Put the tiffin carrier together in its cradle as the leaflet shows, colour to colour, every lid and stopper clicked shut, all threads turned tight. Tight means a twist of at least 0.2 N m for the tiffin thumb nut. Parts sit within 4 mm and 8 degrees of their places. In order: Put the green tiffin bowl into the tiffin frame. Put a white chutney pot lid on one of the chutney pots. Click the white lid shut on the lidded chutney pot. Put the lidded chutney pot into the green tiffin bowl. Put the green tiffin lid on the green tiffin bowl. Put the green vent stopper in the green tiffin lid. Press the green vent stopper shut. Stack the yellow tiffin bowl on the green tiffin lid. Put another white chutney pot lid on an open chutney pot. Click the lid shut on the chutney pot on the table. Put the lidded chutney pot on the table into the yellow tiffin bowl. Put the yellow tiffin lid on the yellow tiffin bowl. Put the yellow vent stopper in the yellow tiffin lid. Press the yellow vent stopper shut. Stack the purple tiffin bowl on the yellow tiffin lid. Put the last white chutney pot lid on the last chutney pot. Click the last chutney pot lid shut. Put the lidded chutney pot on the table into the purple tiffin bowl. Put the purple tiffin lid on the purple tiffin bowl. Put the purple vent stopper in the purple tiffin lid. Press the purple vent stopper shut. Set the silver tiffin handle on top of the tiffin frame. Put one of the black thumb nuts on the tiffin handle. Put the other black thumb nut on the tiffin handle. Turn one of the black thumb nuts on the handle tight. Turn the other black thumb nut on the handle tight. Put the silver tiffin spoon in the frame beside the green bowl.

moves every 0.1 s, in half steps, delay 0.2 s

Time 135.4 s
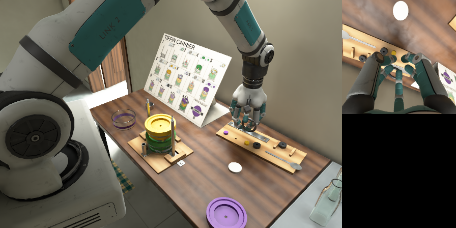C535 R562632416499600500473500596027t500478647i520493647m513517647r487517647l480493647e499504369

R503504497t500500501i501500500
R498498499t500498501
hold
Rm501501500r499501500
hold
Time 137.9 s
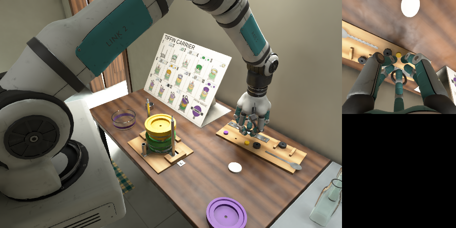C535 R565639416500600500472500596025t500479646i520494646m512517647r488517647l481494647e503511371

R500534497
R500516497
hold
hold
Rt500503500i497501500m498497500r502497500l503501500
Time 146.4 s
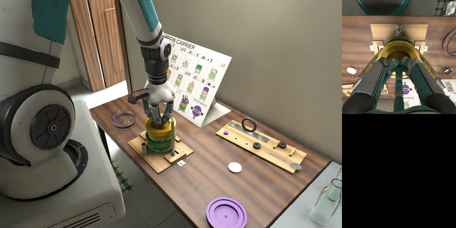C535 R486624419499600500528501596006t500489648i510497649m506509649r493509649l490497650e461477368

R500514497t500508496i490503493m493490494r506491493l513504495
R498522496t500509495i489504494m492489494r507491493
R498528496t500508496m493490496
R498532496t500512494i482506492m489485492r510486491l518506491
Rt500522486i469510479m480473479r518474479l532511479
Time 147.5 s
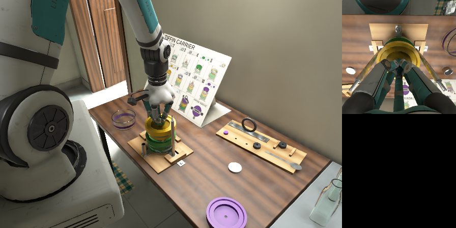C535 R486625420500600500528500596000t500492648i508497650m504506650r495507649l493498651e461478369

R499434494t500484500i516495497m510514497r491513498l482494497
R500404497t500486500m510513497r491512499l484495497
R500394497t500491501
R500406497m504505500
R500430497i502500500
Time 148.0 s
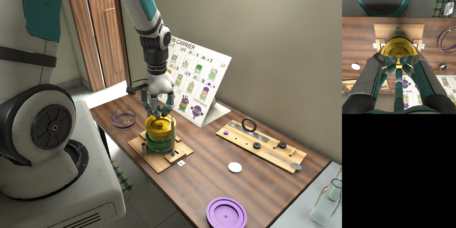C535 R486608419500600500528500596030t500476646i522492647m513518646r487519646l479493647e455471356

R498458499
R498482499l499500500
hold
R501500498
hold
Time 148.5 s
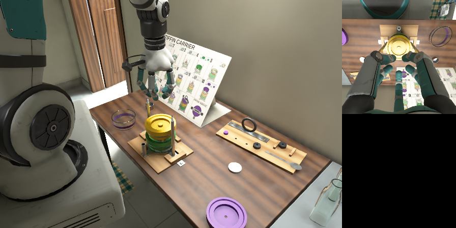C535 R486597419500600500528500596033t500475647i524492647m515520646r485520647l477492647e452468350

hold
hold
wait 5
R487500510t500496500i503499500m502503500r498503500l497499500
R471504523t500493500i507498500m504506500r496506500l493498500
R454508540t500490500i510497500m506509500r494508500l490497500
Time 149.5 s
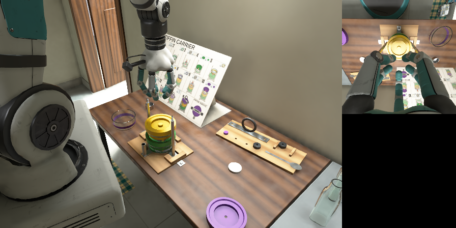C535 R485598421499600500528501596036t500474647i525492647m516521646r484521646l475492647e452468351

R441508553t500489500i511496500m507510500r493509500l489497500
R431510560t500489500i512496500m507510500r493510500l489496500
R427512564t500489500i512496500m507510500r493510500l488496500
R427512564t500488500i512496500m507510500r493510500l488496500
R427512564t500488500i512496500m507510500r493510500l488496500
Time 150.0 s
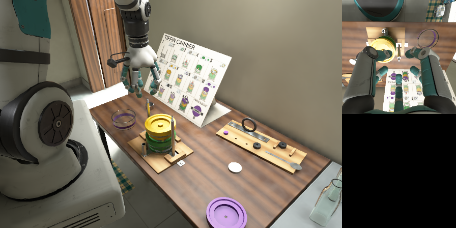C535 R469601435500600499528501596066t500459647i539487647m524533646r476533647l462487647e449472361

R428522563t500488500i511496500m507510500r493510500l489496500
R433536559502502501500t500489500i511496500m507510500r493510500l489496500
R444554550t500489500i511496500m507510500r493510500l488496500
R457570537t500492500i509497500
R472582521t500495500
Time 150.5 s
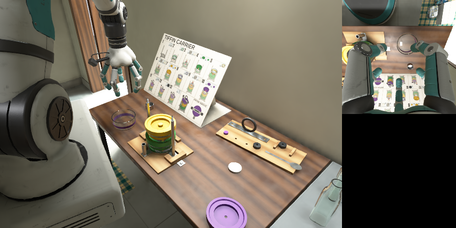C535 R451609452500600499529501596101t500441647i555482647m534547647r466547647l445482647e444480376

R486582511m502502500r498502500
R495566503
R498546499
R501522496
hold
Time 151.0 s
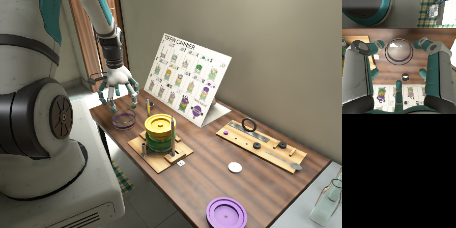C535 R447629456499600499529501596111t500437647i560480647m538551647r463551647l440480647e443490388

hold
hold
hold
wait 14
R498516499
R498536499
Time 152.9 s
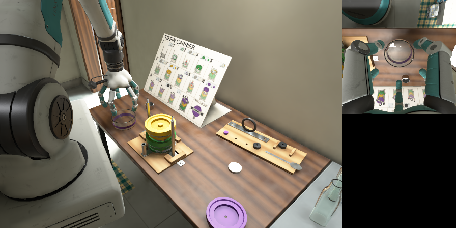C535 R447630456499600500529500596111t500436647i560480647m538551647r462551647l440480647e444490388

R498556499
R498566499501500498500
R500560497
R500544497
R500522497
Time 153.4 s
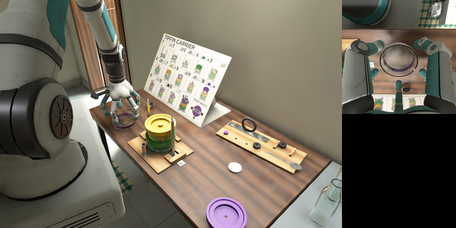C535 R447644456500600500529500596111t500436647i560480647m538551647r462551647l440480647e444499396

hold
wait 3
Rt500504500i497501500m498497500r502497500l503501500
Rt500507500i494502500m496494500r504495500l506502500
Rt500510500i491503500m494492500r506492500l510503500
Rt500511500i489504500m493491500r507491500l511504500
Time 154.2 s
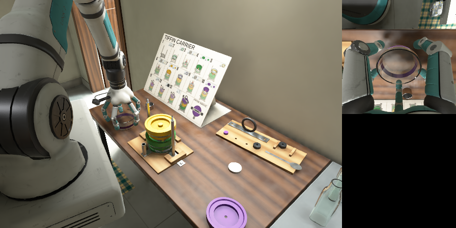C535 R447647456500600500529500596106t500440647i558481647m536549647r464549647l442481647e444501397

Rt500506500i493502500m496495500r504495500l506502500
Rt500503499i495502499m497496499r503495499l505502499
Rt500507498i490504498m492490498r507489498l511504498
Rt500513497i483506496m488484496r512483496l518506496
Rl518506496
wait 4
R501496498
hold
hold
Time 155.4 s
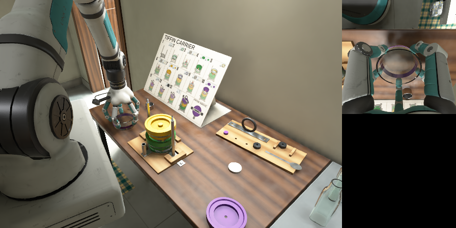C535 R447647456500600500529500596090t500448646i550484646m531542646r468543646l450483646e444501397

R498496499
hold
R498492499
R500476497
R500454497
R500424497
R500402497
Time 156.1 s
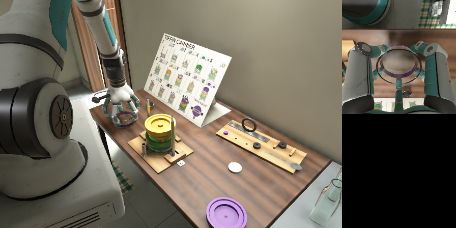C535 R447640456500600500529500596090t500448646i550484646m531542646r468543646l450483646e444497395

R500390497
R501388496
R509388489
R521394481
R539410462
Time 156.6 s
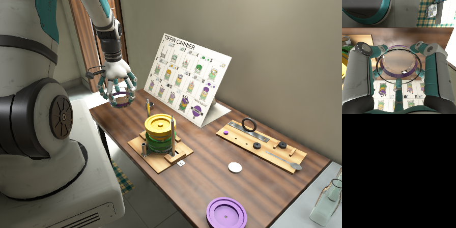C535 R449611455500600500529500596090t500448646i550484646m531542646r468543646l450483646e443482379

R557430443
R571456432
R578478427
R580490424
R580494424
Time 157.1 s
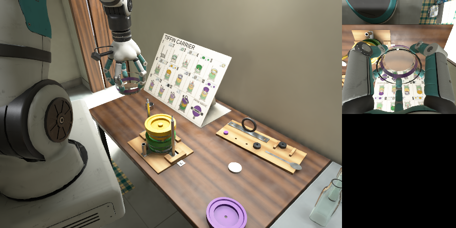C535 R466598438500600500529500596090t500448646i550484646m531542646r468543646l450483646e447472362

R579494425i484504497m488486496r511484496l517507497
R574494429
R558496442
R540496460
R521496481
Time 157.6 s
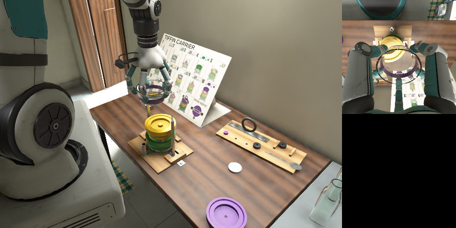C535 R484597422499600500529500596089t500447646i549483646m531542646r468543646l450483646e452468351

hold
R500498497
hold
hold
hold
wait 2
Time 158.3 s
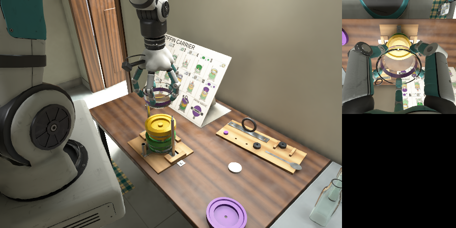C535 R486597419500600500529500596089t500447646i549483646m531542646r468543646l450483646e452468350

hold
R500498497
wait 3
R498516496
R497536495
R498558496
R500572497500498500500
R500570497
R500556497
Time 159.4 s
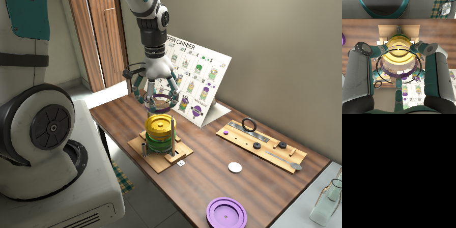C535 R486610419500600500528500596089t500447646i549483646m531542646r468543646l450483646e456471358

R498538496
R498524496
hold
R498500499
hold
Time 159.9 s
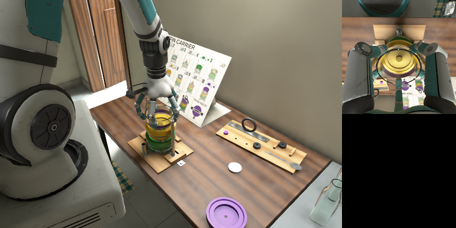C535 R486620419500600500528500596089t500447646i549483646m531542646r468543646l450483646e459475364

hold
Rt500509499i488504498m490490498r508488498l513505498
R500498497t500503500i496501500m497497500r503496500l504502500
Rt500499500i501500500m500501500r500501500l499500500
hold
R500500497t500499500i501500500m500501500r500501500
Rt500499500m501500500l499500500
Rt500497500i503499500m502502500r498502500l497499500
Rt500494500i507498500m504506500r496505500l493498500
Rt500494500i507498500r496505500
Rl496499500
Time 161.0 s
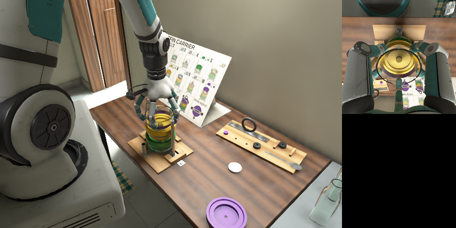C535 R486620419500600500528500596098t500443646i554482646m534545646r466546647l446482646e459475364

Rr499501500
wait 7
R500496497
R500484497
R500470497
R498452499
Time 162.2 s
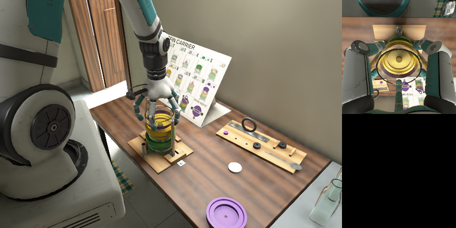C535 R486619419500600500528500596106t500439646i558481646m536550646r464550647l442481646e459475364

R498438499
R500428497
R500428497
R500442497
R498460499
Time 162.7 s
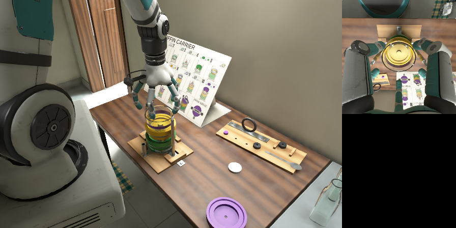C535 R486603419500600500528500596107t500439646i558481646m536550646r464550647l442481646e453469353

R500480497
hold
hold
hold
hold
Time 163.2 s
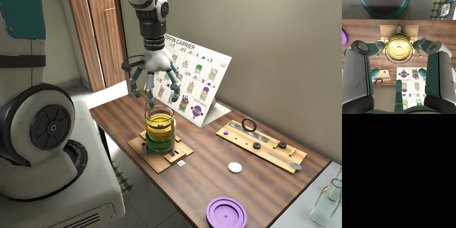C535 R486597419500600500528500596107t500439646i558481646m536550646r464550647l442481646e452468350

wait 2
R516500490t500504500i497502500m498497500r502497500l503501500
R536504481t500507500i493503500m496494500r504495500l507503500
R561510470t500510500i490503500m494491500r506492500l510504500
R577512460t500511500i489503500m493490500r507491500l511504500
R588514456t500512500i489504500m493491500r507490500l511504500
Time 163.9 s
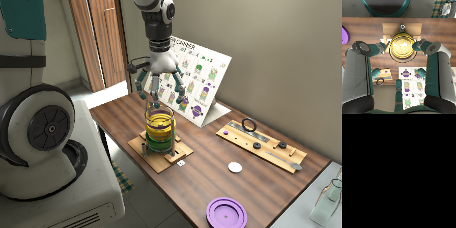C535 R494599415500600500528500596095t500445646i553483646m533545646r467545647l447483646e455468350

R592514454t500512500i489504500m493491500r507490500l511503500
R592514454t500511500i489504500m493491500r507490500l511503500
R590514453t500504500m495494500r505494500l507502500
R592514454t500510497i485505496m491488496r509488496l515505496
R593516452498502499500t500501500i499500500m499500500r501499500l501500500
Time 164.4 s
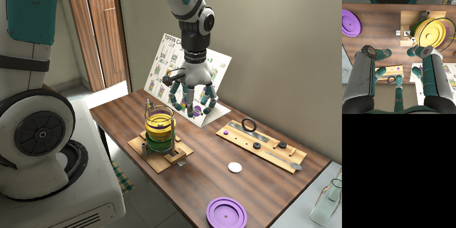C535 R518603403499600500528500596063t500461646i538488647m523532646r477532647l462488647e465471350

R590524453t500503501i499500501m499499501r501498501l502501501
R585534456t500507498i489503496m493491496r507490496l511504496
R573554461t500523489i468510483m481473483r520473483l531510483
R558572470t500501500i499500500m500499500r501500500l501500500
R536584481t500492504i511497505m507509505r493510505l489496505
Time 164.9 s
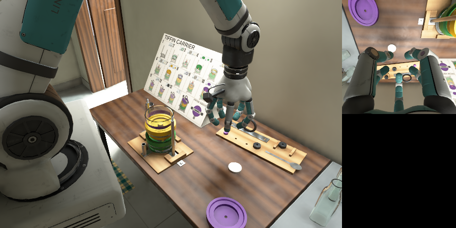C535 R542612392499600499529501596033t500473643i522493642m514519642r486518642l478493642e481479352

R519586490
R506570492
R501548496
R497524497
hold
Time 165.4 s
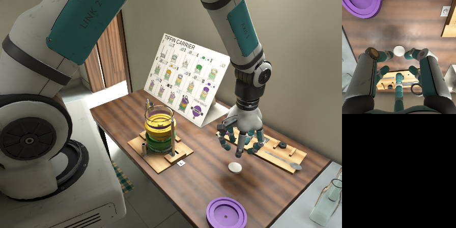C535 R548633389499600499529501596053t500465647i533490647m520528646r480528647l467489647e494489357

hold
hold
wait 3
R500512497
R500528497
R498546499
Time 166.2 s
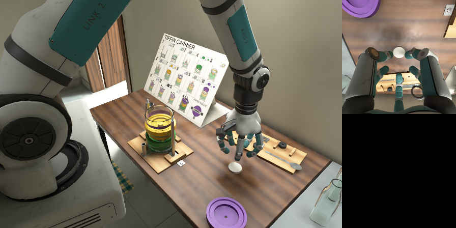C535 R548634389500600499529501596054t500465647i533490647m520528646r480528647l467489647e494491358

R500558500501500498500
R498560499
R500554497
R500540497
R500526497
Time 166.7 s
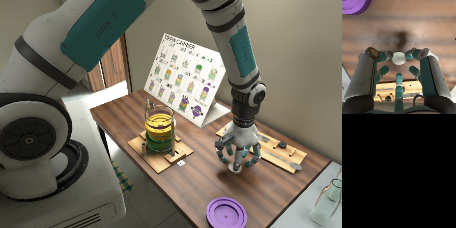C535 R548648389500600499529500596054t500465647i533490647m520528646r480528647l467489647e501500362

R498510499
hold
hold
Rt500504500i497501500m498498500r502497500l503501500
Rt500506500i494502500m496495500r504494500l507502500
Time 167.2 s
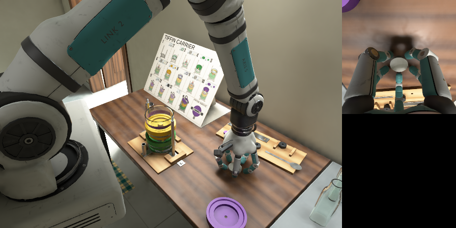C535 R548652389500600500529500596053t500465647i533489646m520528646r480528647l467489647e503502362

Ri491503500m494492500r503496500l505502500
Rt500506500i495501500m497496500r503496500l505502500
Rt500506500i495501500m497496500r503496500l505502500
Rt500502499i498501499m499498499r501498499l503501499
Rt500503498i495502498m497495498r503496498l505502498
hold
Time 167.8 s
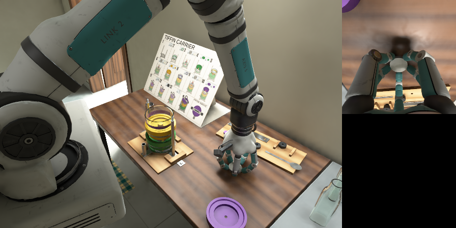C535 R548652389500600499529500596041t500471648i527491647m517523647r483523647l472491647e502502362

Rm497496498
hold
hold
R500484497
R500460497
R500430497500498500500
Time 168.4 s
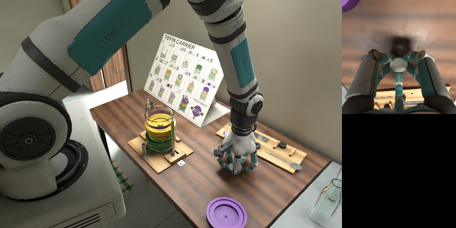C535 R548651389500600500529500596040t500471646i527492646m516522646r484523646l473491647e502501362

R497410497500496500500
R493398505500494500500
R487398513500494500500r502497498l505501498
R473410530500492500500
R460426550500492503500
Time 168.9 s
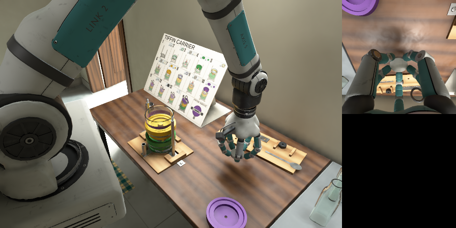C535 R547631390501600500526500597040t500471646i527492646m516522646r484523646l473491647e491487356

R447450565500492503500
R439472574500492500500
R434488581500490500500
R434494581502490501500
R434498581502490501500
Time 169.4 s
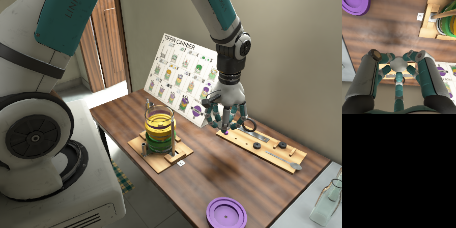C535 R534617406501600499518501598040t500471646i527492646m516522646r484523646l473491647e479481361

R434498581502490501500
R434498581500490500500
R434498578500490500500
R433498579502490501500
R434498581502490501500
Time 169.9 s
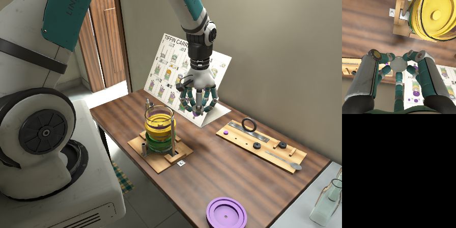C535 R516616429501600499509501600040t500471646i527492646m516522646r484523646l473491647e472483371

R434498581502490501500
R435496579503490500500
R435498579503490500500
R434498581502490501500
R433498579502490501500
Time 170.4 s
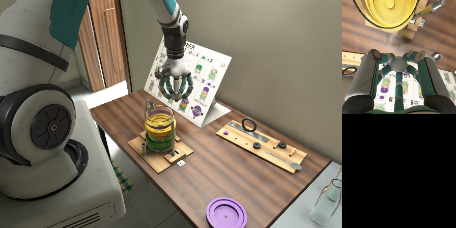C535 R497616454501600500498500600040t500471646i527492646m516522646r484523646l473491647e464489382

R433498579500492500500
R435502579500492500500
R437510577502492501500
R444528568502494501500
R454544553502496501500
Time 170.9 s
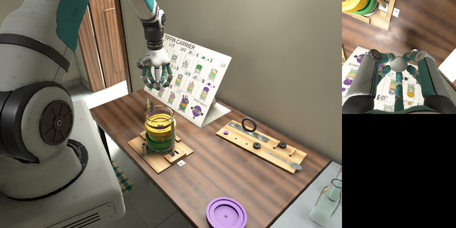C535 R479617477500600499490501600040t500471646i527492646m516522646r484523646l473491647e457499394

R472548531503496500500
R487542513r501497499l505500498
R496522502
R500506497
R500498497
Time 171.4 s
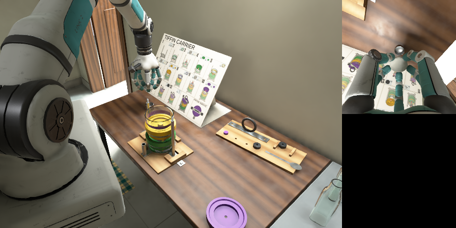C535 R472628485500600500488500599040t500471646i527492646m516522646r483523646l473491647e455509401

hold
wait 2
Rm498496498r502498500l505502498
hold
hold
R497512495503500497500
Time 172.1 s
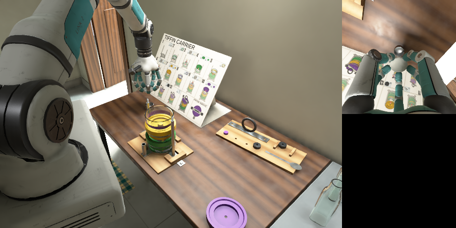C535 R472628485500600500488500599040t500471646i527492646m516522646r483523646l473491646e455509401

R494528492506500492500
R492540491510500485500
R492546491514500480500
R494548492513500485500
R494546495510500490500
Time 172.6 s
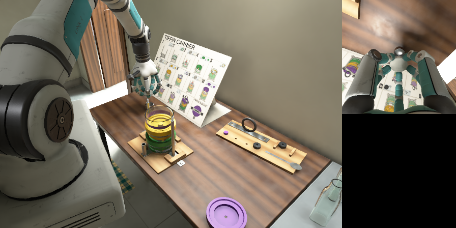C535 R471637484510599507487495599040t500471646i527492646m516522646r483523647l473491646e452510402

R498536496505500494500
R500522497
R500510497501500498500
R500504497
R501500498
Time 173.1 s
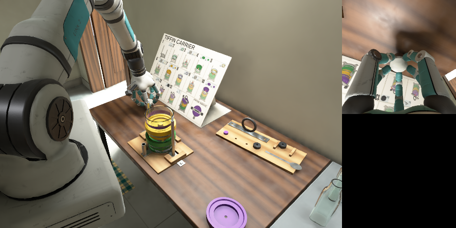C535 R471646484515598511487491599040t500471646i527492646m516522646r483523647l473491646e451513404

R502498501
R503498503
R504498501
R506498499497500503500
R503498500494500508500i495501498r502497498l504502498
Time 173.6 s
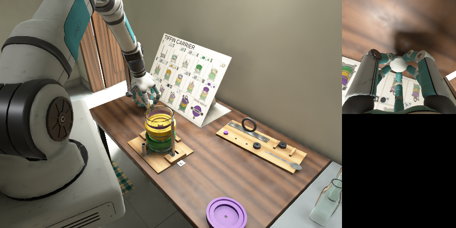C535 R472646485515598511487491599040t500471646i527492646m516522646r483523647l473491646e451514404

R504500501491500511500
R504502501489500514500
R502502501489500517500
R503504500490500515500
R501500498494500511500
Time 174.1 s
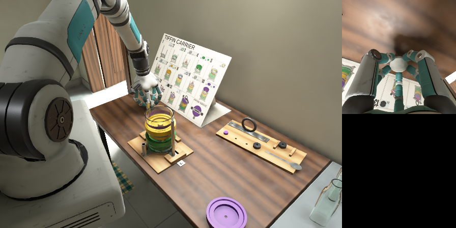C535 R472647485506600504488497599040t500471646i526491646m516522646r484523646l473491646e455519406

hold
hold
R500498497
Rt500502499i496502498m498497499r502498499l503501499
Rt500501500i499501500m499499500r501499500l501500500
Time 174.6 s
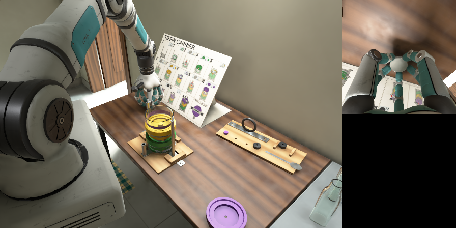C535 R473648485500600500488500599040t500471646i526491646m516522646r484523646l473491646e457521406

Rt500499500i501500500m500501500r499500500l499500500
Rr499500500
Rt500499500i501499500m501501500r499501500l499500500
Rt500499500i501499500l499500500
Rt500498500i501499500m501501500r499501500l499500500
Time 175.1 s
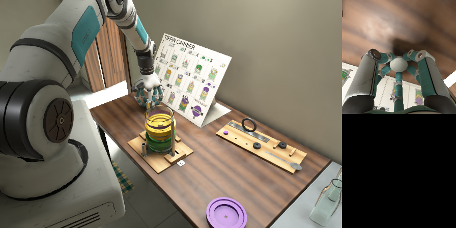C535 R473648485500600500488500599043t500470647i528491647m517524646r483524647l471491646e457521406

hold
R498496499i502500500m501501500r499501500
R498486499m501501500
R500476497m501501500l499500500
R498480496m501501500
hold
